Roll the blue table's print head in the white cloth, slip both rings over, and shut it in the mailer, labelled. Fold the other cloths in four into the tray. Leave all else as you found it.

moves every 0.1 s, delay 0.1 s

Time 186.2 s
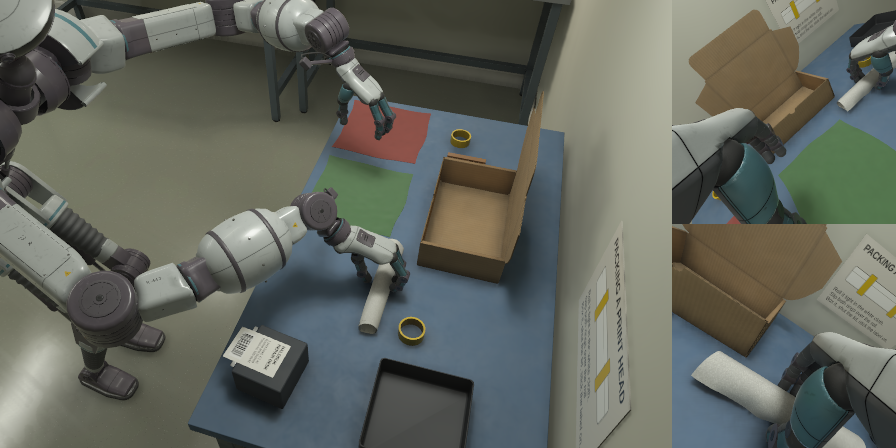C548 R526770448516598495594483470043t522524653i530587655m506588655e395721394 L517732545501600500415501553086t522495653i530389655m506388655e422706642

Rt500505500i500494500m500495500
Rt499505500i500494500m500495500
Rt499505500i500494500m500495500
Rt500506500i500492500m500494500
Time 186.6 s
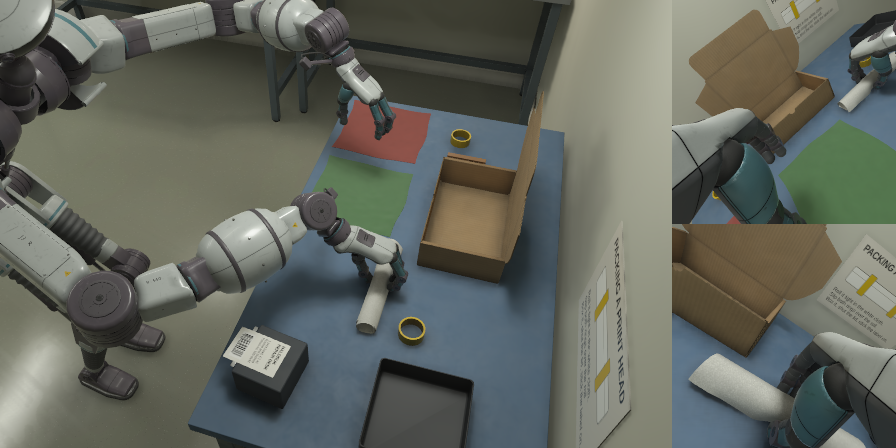C548 R526770448517598495594483470035t522527654i530582655m506582655e395721394 L517732545501600500415501553086t522495653i530389655m506388655e421706642

Rt500502499i500497499m500494499
Rm500493499
Rt501516497i500488497m500494498
Rt502527494i500481495m500492496
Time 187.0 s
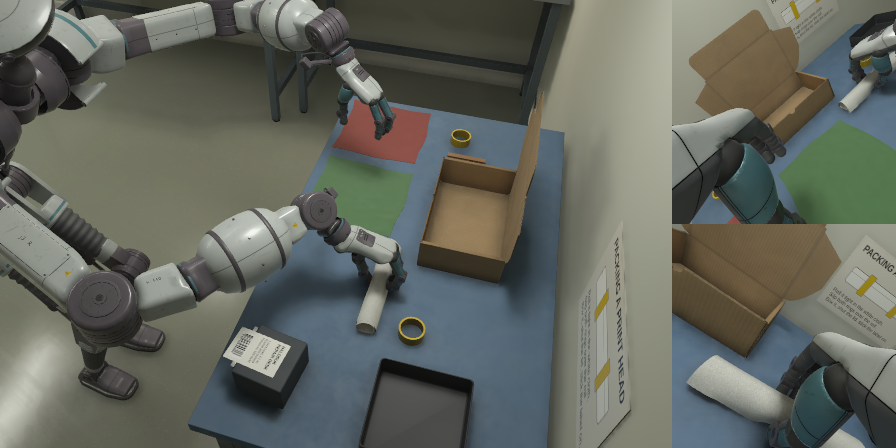C548 R526770448517598495594483470035t521525654i530580655m506580656e395721394 L517732545501600500415501553086t522495653i530389655m506388655e421706642

Rt503537490i500476492m500489495
hold
hold
hold
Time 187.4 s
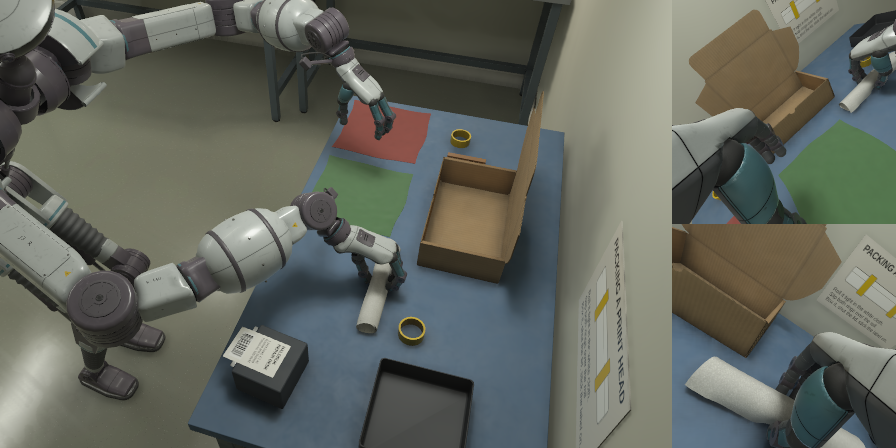C548 R526770448517598495594483470034t521525654i531579655m506580655e395721394 L517732545501600500415501553086t522495653i530389655m506388655e421706642

hold
R500498500
R500495500
R500490500
R500484500
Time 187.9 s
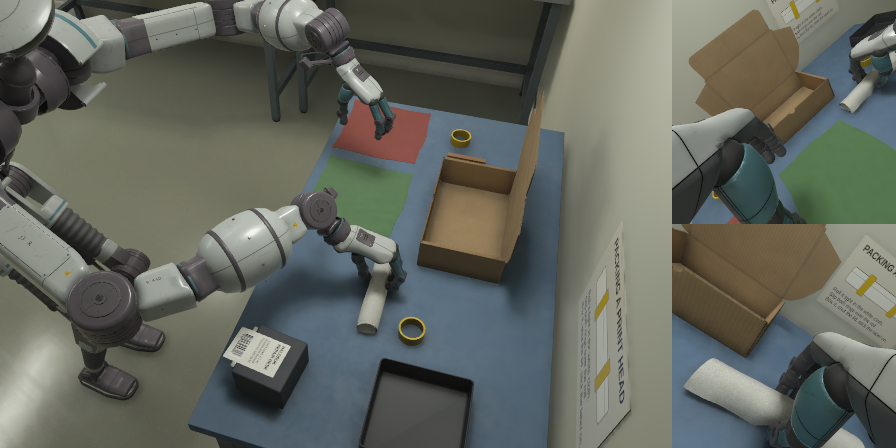C548 R526769448516599495594483470034t521525654i531578655m506580655e395721394 L517732545501600500415500553086t522495653i530389655m506388655e421706642

R498478501500500501500
R494474502501500502500
R490472504501500504500e501484496
R487471504501500505500i498477492m501489496e501482496
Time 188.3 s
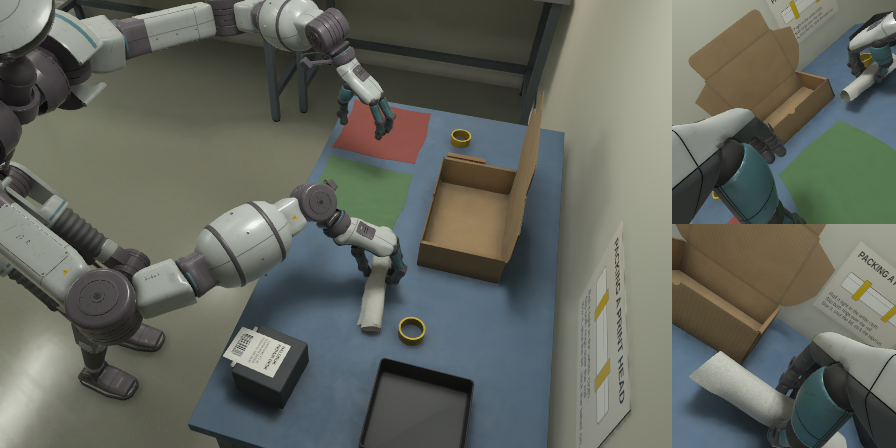C548 R525761448515599495594484470029t519528653i531578655m505577654e396717393 L517732545501600500415501553086t522495653i530389655m506388655e421706642

R484469505502500506500e501482496
R482470506502500507500t505534490i498477492m501492497e500484496
R482471505502500507500t506528492i499478492e502483497
R484473505502500507500t505517495i499484494m500498500e501485498
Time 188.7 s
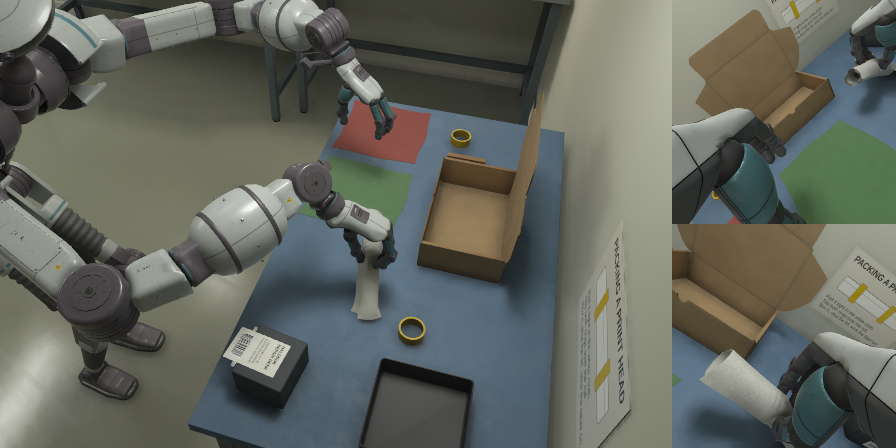C548 R518749450507600498595493470000t520549649i530566652m506568651e396710391 L517732545501600500415500553086t522495653i530389655m506388655e421706642

R488482503502500506500t503510497i499490496m500499500e501488499
R492488502501500504500t503511496i499489496m500498500
R496496501t503511497i500488496
Rt503506499i500491498m500499501
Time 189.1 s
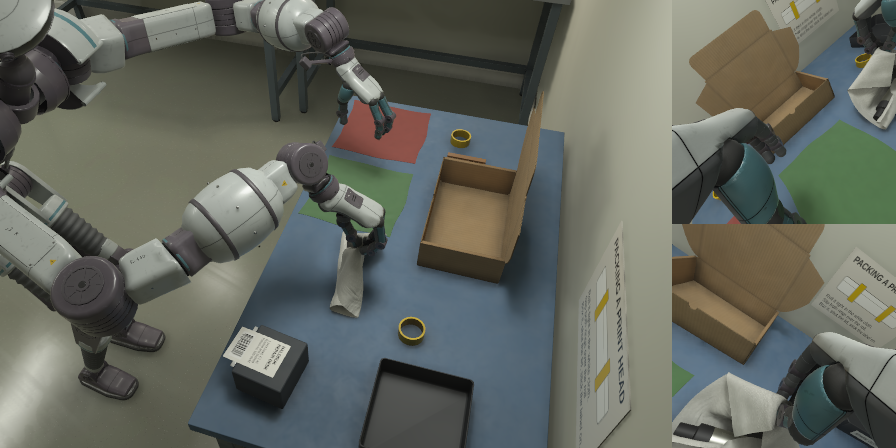C548 R513742452501600500595499470000t520549649i529566653m507567651e396706391 L517732545501600500415501553086t522495653i530389655m506388655e421705642

Rt502502501i500494499m500501502
Rt502503500i500493498m500500501
Rt502505499i500492498m500499500
hold
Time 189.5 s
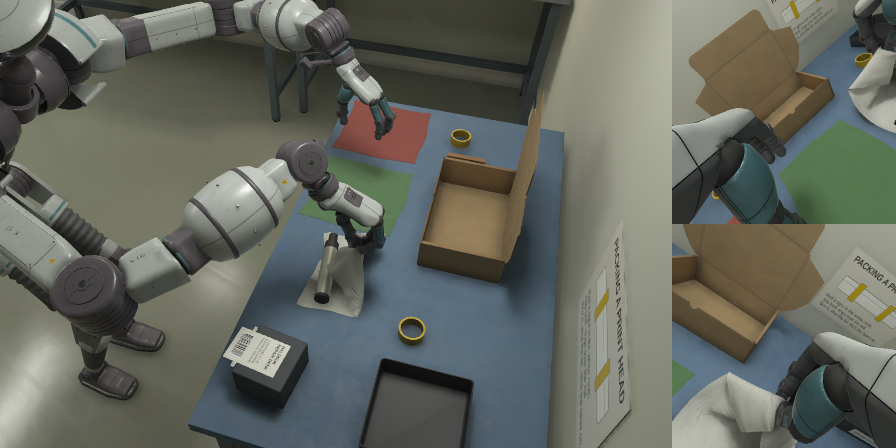C548 R513742452500600500595500470000t520548651i530565654m506567653e396706391 L517732545501600500415501553086t522495653i530389655m506388655e421705642

hold
Rt502507498i499492497m500499500
hold
hold
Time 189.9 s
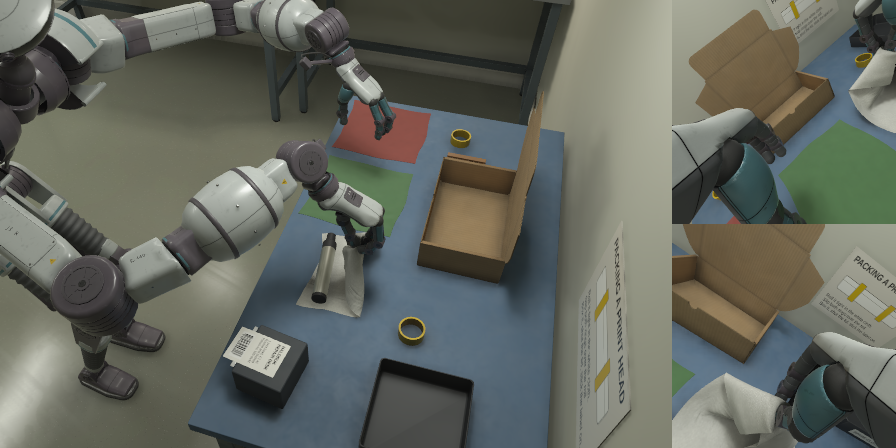C548 R513742452500600500595500470000t520547651i529564654m507565652e396706391 L517732545501600500415501553086t522495653i530389655m506388655e421705642

Rm500499500
hold
hold
hold
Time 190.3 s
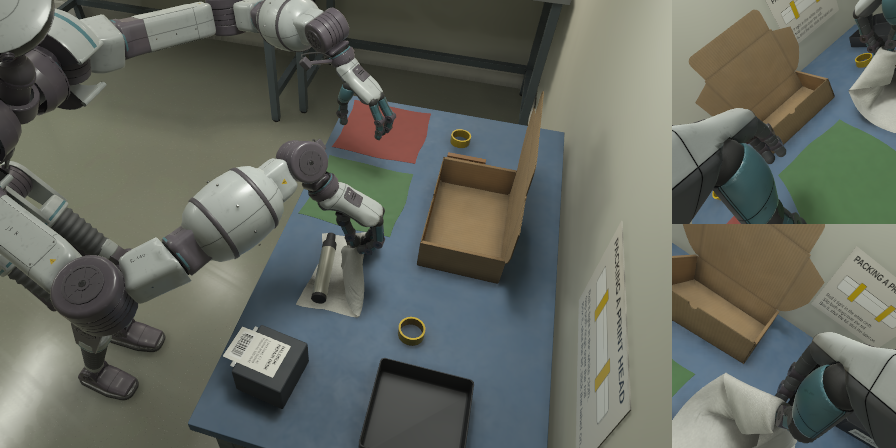C548 R513742452500600500595500470000t520547651i529564654m507565652e396706391 L517732545501600500415501553086t522495653i530389655m506388655e421705642

Ri500492497
hold
hold
Rt502508498
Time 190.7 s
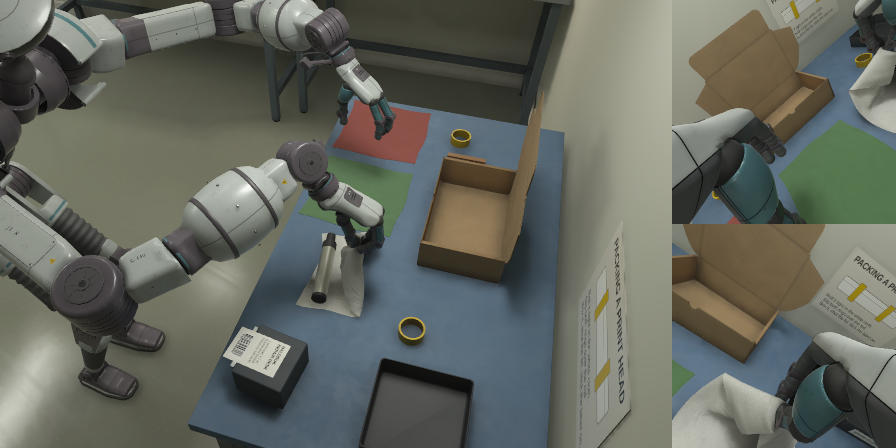C548 R513742452500600500595500470000t520547651i529564654m507564652e396706391 L517732545501600500415501553086t522495653i530389655m506388655e421705642

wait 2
Ri500491497m500499500
hold
Rt502508498
hold
Rt502509497i499491497m500499500
hold
R501500499501500501500
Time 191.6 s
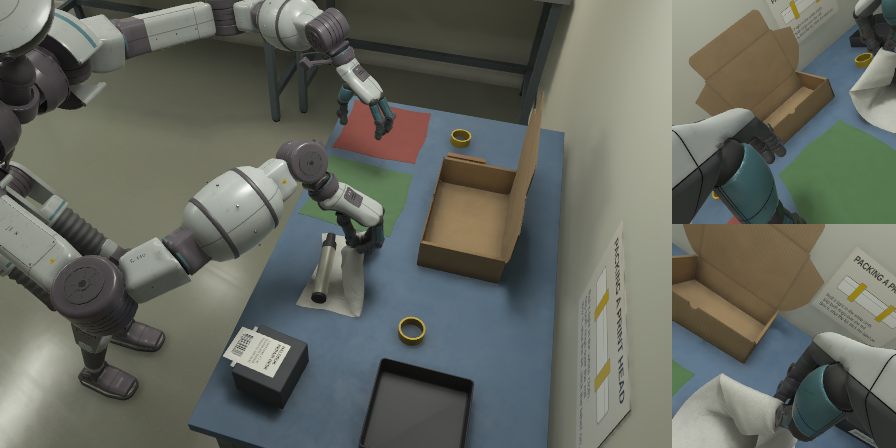C548 R513742452500600500595500470000t520547652i530563655m507563653e396706391 L517732545501600500415501553086t522495653i530389655m506388655e421705642

R505502498501500502500t502510497
R510504497501500504500m500499500
R517507496501500506500
R522508494502500508500i500491497
